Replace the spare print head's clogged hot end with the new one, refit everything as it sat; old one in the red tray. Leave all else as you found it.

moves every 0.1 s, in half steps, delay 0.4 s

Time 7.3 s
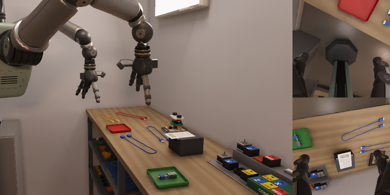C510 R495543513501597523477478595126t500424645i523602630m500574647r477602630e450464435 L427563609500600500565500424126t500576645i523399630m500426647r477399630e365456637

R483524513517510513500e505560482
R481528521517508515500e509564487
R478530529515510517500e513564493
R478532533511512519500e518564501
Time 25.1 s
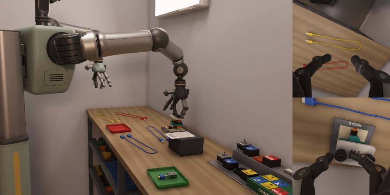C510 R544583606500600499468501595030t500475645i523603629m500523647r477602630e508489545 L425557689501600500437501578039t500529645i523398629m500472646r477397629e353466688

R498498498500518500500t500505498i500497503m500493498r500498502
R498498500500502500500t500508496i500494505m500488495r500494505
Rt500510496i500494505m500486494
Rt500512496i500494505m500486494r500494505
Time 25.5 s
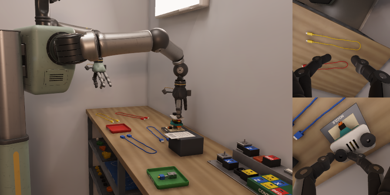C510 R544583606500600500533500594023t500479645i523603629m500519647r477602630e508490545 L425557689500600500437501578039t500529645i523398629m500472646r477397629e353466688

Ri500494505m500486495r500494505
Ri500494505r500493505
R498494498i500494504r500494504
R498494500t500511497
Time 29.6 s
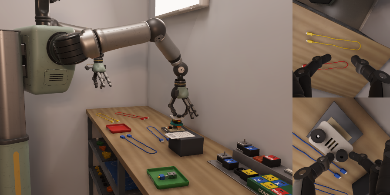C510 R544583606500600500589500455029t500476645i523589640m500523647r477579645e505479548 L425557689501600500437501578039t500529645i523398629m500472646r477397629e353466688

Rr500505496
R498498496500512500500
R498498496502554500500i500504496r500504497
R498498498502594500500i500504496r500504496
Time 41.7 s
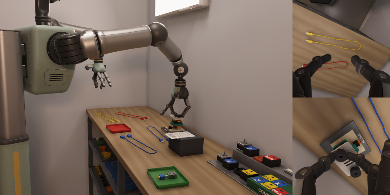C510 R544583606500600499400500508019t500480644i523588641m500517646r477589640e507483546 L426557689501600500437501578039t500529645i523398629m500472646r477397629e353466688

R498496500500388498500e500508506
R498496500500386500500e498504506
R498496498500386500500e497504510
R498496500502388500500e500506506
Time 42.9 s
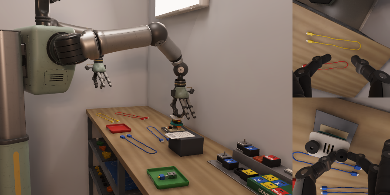C510 R544583606500600499576500434020t500480645i523588641m500519646r477589640e506481547 L425557689500600500437501578039t500529645i523398629m500472646r477397629e353466688

Rt500497500m500502499
hold
Rm500501500r500501499
R498500496t500498500i500507495r500507495
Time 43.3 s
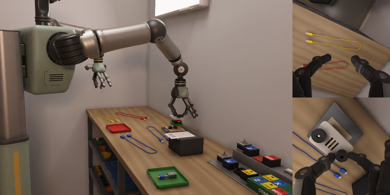C510 R544583606500600500590500456025t500479645i523588640m500521646r477589640e506480547 L425557689501600500437501578039t500529645i523398629m500472646r477397629e353466688

Ri500511492r500508494
R498500496i500511492r500508494
Ri500508494r500505496
Ri500504496
R498498498500514500500i500503497r500504496
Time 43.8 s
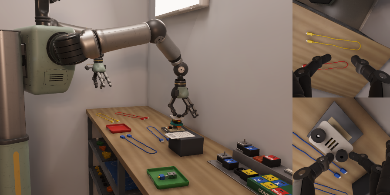C510 R544583606500600500589500455029t500476645i523594637m500523646r477594636e506480547 L425557689501600500437501578039t500529645i523398629m500472646r477397629e353466688

R498498498500556500500r500504496
R498498498500594500500
R498498496500610500500r500502498
R498498496500612500500
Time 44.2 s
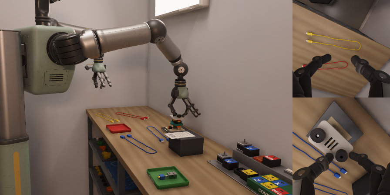C510 R544583606500600500588500452030t500475645i523601630m500523646r477599633e506481547 L425557689501600500437501578039t500529645i523398629m500472646r477397629e353466688

R498500498500614500500r500505496
R498498498500614500500
R498498496500612500500e502516502
R498498498500612500500e497504510
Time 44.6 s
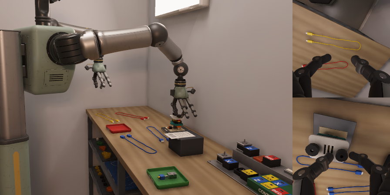C510 R544583606500600500532500405030t500475645i523602629m500523646r477597634e508486545 L425557689501600500437501578039t500529645i523398629m500472646r477397629e353466688

R498500498500612500500r500502498e497504510
R498498498500612500500e497502508
R498498498500612500500e497502508
R498498498500610500500r500502498e497502508
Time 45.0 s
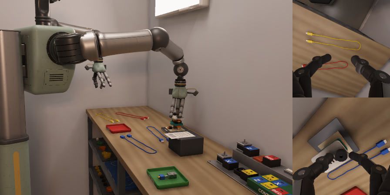C510 R544583606500600500451500413030t500475645i523602629m500523646r477601630e508488544 L425557689501600500437501578039t500529645i523398629m500472646r477397629e353466688

R498500498500612500500r500503497e497506510
R498498496500612500500e497504510
R498498496500610502500e497504510
R498498498500612500500e497504510
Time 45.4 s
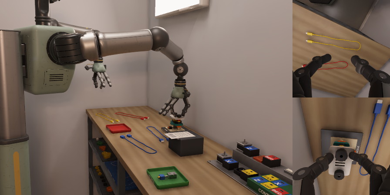C510 R544583606500600500402500479030t500475645i523602629m500523646r477600631e508488544 L425557689501600500437501578039t500529645i523398629m500472646r477397629e353466688

R498500498500610500500e497502508
R498498498500610500500e497504508
R498496498500610500500e497504508
R498498498500612500500t500502500m500499500r500502498e497506510
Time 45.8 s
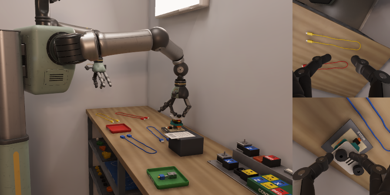C510 R544583606500600500419500559030t500475645i523602629m500523646r477601631e508489545 L425557689501600500437501578039t500529645i523398629m500472646r477397629e353466688

R498498498500612500500t500504500m500496500e497502508
R498500496500598500500t500504500
R498498496502558500500t500504500
Rt500501500m500501500
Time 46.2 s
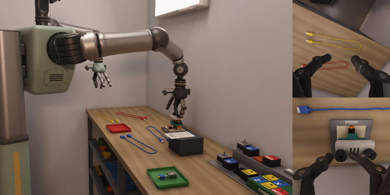C510 R544583606500600500489501599029t500475645i523602629m500523646r477600631e508489545 L425557689501600500437501578039t500529645i523398629m500472646r477397629e353466688

R498498498t500503499i500499501m500495499r500502498
Rt500507497i500495505m500488496r500499501
R498498500500486500500t500510497i500494505m500485495r500495504
R498498498500444500500t500510497i500494505r500493505e493486516
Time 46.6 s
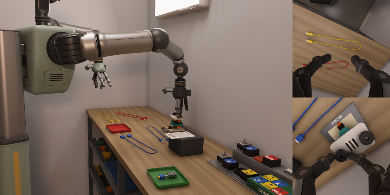C510 R544583606500600500534500594024t500479645i523602629m500520646r477600632e509490544 L425557689501600500437501578039t500529645i523398629m500472646r477397629e353466688

R498498498500406500500t500511496i500494505m500486495r500493505
R498498498500390498500i500494505r500493505
R498498498500386498500i500493505r500493504
R498498498500390500500t500510497r500494504
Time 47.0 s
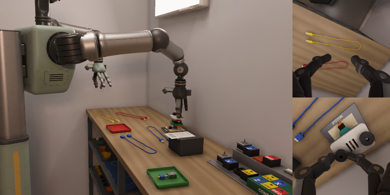C510 R544583606500600500517500599020t500480644i523597634m500518646r477595636e508488544 L425557689500600500437501578039t500529645i523398629m500472646r477397629e353466688

R498498498500390500500
R498498498500388500500i500497502r500495502e497502508
R498498498500390500500i500497502r500498501e500512506
R498498498500388500500r500498501e500510504
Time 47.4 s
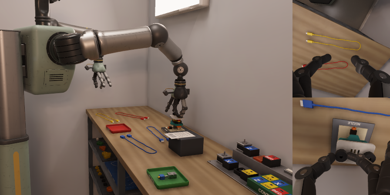C510 R544583606500600500439500579020t500480644i523589640m500518646r477587641e507484546 L425557689501600500437501578039t500529645i523398629m500472646r477397629e353466688

R498498498500386500500i500499500r500497502
R498498498500388500500e497502508
R498498498500386498500i500499500r500498501e500506504
R498498498500390500500i500496502r500500499
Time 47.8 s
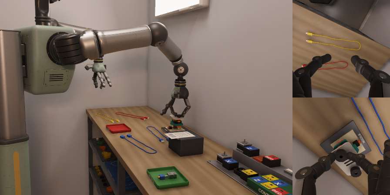C510 R544583606500600500400500508020t500480644i523586642m500518646r477584643e507484546 L425557689500600500437501578039t500529645i523398629m500472646r477397629e353466688

R498498498500386500500e497504508
R498498498500388500500i500495502r500499500e500510504
R498498498500390500500r500497501e500508504
R498498498500388500500i500497501
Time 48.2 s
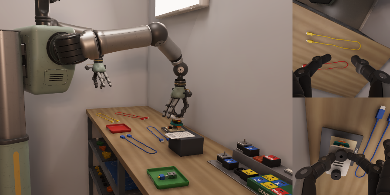C510 R544583606500600500427500431020t500480644i523585642m500518646r477580644e507483546 L425557689501600500437501578039t500529645i523398629m500472646r477397629e353466688

R498498498502388500500e497500508
R498498498502388500500e500506504
R500498498500390500500t500506498m500490497e498504506
R500498498500388498500t500501500m500497500
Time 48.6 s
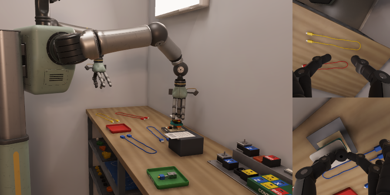C510 R544583606500600499502499400019t500481644i523579644m500518646r477578645e507483546 L425557689501600500437501578039t500529645i523398629m500472646r477397629e353466688

R498498498500404500500t500499500m500501500
R498498498500442500500
Rt500499500
Rt500499500m500501500
